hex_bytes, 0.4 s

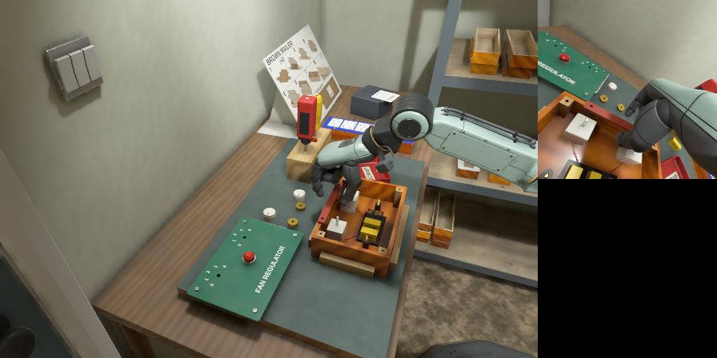R 117 554 669, -7 100 2, -86 -7 50, 24, tips 19 25 148, 20 84 150, 8 52 84, -14 48 78. Base. Camera 649, -3 60 80, 100 6 0

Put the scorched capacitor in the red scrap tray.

804802795800800800CF48008138008008008008017FE827800802812800800800
